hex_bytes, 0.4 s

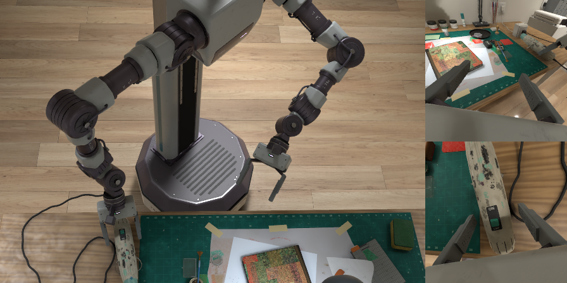R -188 1577 615, 15 85 -50, -97 3 -23, 88. L 218 1465 741, -45 37 -81, -84 14 53, 104. Camera 1614, 5 85 53, 100 -6 0

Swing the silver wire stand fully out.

8987F95218017F3802000800800800800800800000
